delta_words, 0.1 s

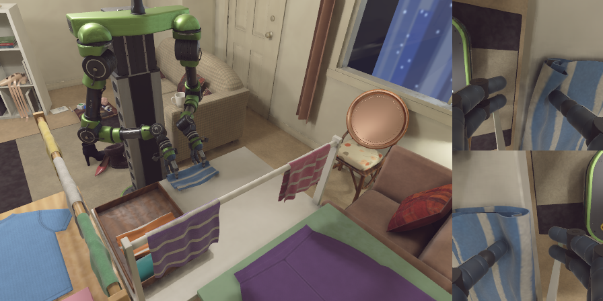R -225 998 1122, 21 94 -28, -53 35 77, 46, tips 0 -31 145, 12 32 147, -12 31 147. L -96 997 1219, 22 93 -29, 58 -36 -74, 46, tips 0 32 146, 12 -32 146, -12 -31 147. Base. Camera 1004, 3 59 80, 100 -5 0

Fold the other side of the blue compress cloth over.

R right 1 down 2 away 1 tipnear 5 tipright 3 close 5t500503500i500497500m500497500 L left 1 down 2 tipnear 5 cw 1 tipright 3 close 7t500496499i500503499m500504499 B500500500
